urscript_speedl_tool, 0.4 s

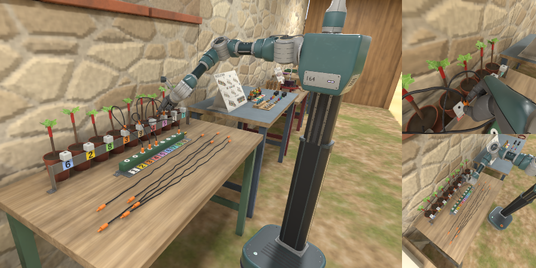R -208 380 1255, -63 78 -1, -1 0 100, 1, tips 12 35 125, 16 57 126, 6 45 63, -10 43 56, -22 42 51. Base. Camera 558, 2 37 93, 100 -6 0

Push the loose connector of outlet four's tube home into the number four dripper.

speedl(in_tool([0.035, 0.003, 0.063, 0.01, 0.20, 0.01]), a=5)
rq_move(255)
set_thumb([0.000, 0.000, 0.000])
set_index([0.000, 0.000, 0.000])
set_middle([0.000, 0.000, 0.000])
set_ring([0.000, 0.000, 0.000])
set_little([0.000, 0.000, 0.000])
set_base([0.000, 0.000, 0.000])
